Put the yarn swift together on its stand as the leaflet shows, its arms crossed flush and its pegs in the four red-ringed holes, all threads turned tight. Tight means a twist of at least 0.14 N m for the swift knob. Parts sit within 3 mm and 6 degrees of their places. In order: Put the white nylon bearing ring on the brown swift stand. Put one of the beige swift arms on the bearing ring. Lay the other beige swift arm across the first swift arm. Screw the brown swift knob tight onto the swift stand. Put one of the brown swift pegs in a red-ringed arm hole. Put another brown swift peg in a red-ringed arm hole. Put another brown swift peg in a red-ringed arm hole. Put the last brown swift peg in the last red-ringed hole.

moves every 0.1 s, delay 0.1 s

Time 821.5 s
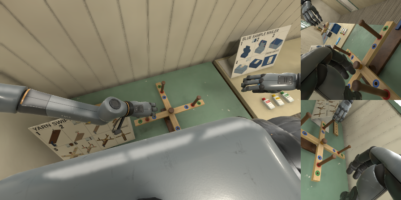C564 R616617320489594532403483516038t517520623i526574625m506574624r485574621e618568223 L495641300512595529401514493038t517480624i526426625m506426625r485425621e392551277 E486564

L499477495498497485500
L498485491498495482500
L499489488499493482500
L499495484500492485500
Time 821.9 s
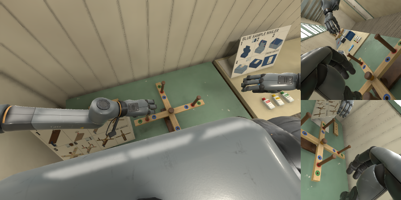C564 R616617320489594532403483516038t517520623i526574625m506574624r485574621e619568223 L496633297532591528408536485038t517480624i526426625m506426625r485425621e381565256 E486564

L500502482501491488500
L500506482501491490500
L497510483501490491500
L494513482501489492500
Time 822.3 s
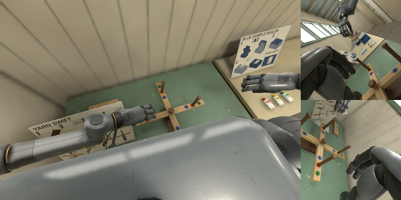C564 R616617320489594532403483516038t517520623i526574625m506574624r485574621e618568223 L495635289541585534417550475038t517480624i526426625m506426625r485425621e382582227 E486564

L491515482501488493500
L488516483500486494500
L485518483500485495500
L482520483500483496500e551501422
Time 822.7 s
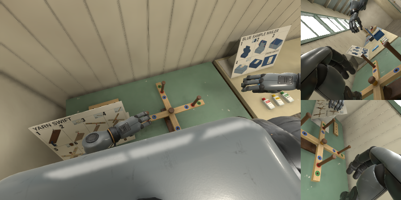C564 R616617320489594532403483516038t517520623i526574625m506574624r485574621e618568224 L491641282542581542429558460038t517480624i526426625m506426625r485425621e397591192 E486564

L478520483498481498500e555493430
L474519485497481500500e553487443
L471517487495481502500e548484455
L471514490494482503500
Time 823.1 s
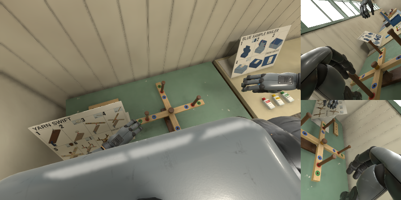C564 R616617320489594532403483516038t517520623i526574625m506574624r485574621e618568224 L479649276530582548443556440038t517480624i526426625m506426625r485425621e419586167 E486564

L472512493492482504500
L472510495491483505500
L473507497491485505500
L481504498493490504500
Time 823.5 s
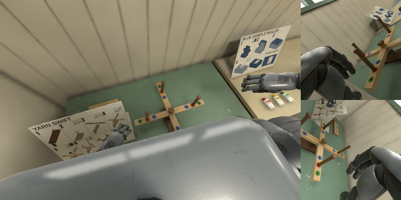C564 R616617320489594532403483516038t517520623i526574625m506574624r485574621e618568223 L466653273514589543456544422038t517480624i526426625m506426625r485425621e428581159 E486564

L492502500497495502500
L498501500
hold
hold
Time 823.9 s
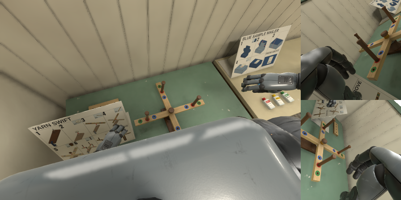C564 R616617320489594532403483516038t517520623i526574625m506574624r485574621e618568223 L464654272510591541459541419038t517480624i526426625m506426625r485425621e430580159 E486564

hold
hold
hold
hold
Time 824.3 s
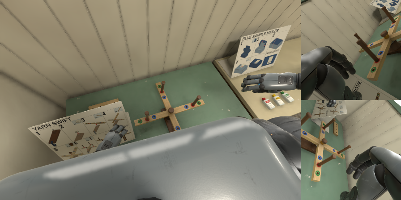C564 R616617320489594532403483516038t517520623i526574625m506574624r485574621e618568223 L464654272510591541459542419038t517480624i526426625m506426625r485425621e430580159 E486564

hold
hold
hold
hold
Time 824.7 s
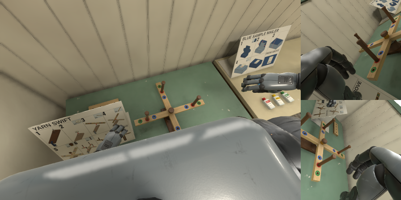C564 R616617320489594532403483516038t517520623i526574625m506574624r485574621e618568223 L464654272510591541459542419038t517480624i526426625m506426625r485425621e430580159 E486564

done
